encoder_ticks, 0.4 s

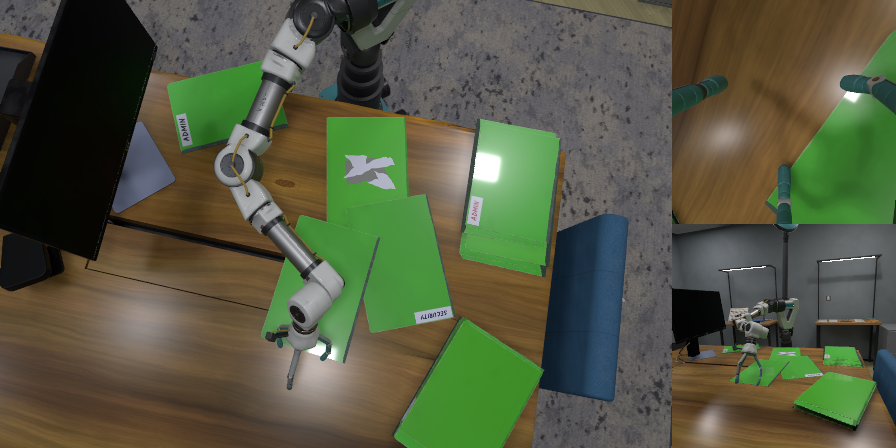R joints 69 57 -66 73 51 -72 -116, 735 -619 28, 33 -33 -88, -62 63 -47, 125, tips 0 -69 199, 60 34 200, -60 35 200. Torso joints 258. Base. Camera 754 -522 1418, -21 12 -97, 48 88 1
2835,2700,1299,2883,2624,1227,724,125,0,-69,199,60,34,200,-60,35,200,258,0,0,2048

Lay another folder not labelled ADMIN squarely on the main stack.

2833,2700,1298,2884,2623,1229,725,128,0,-69,199,61,38,199,-60,37,199,258,-7,6,2048
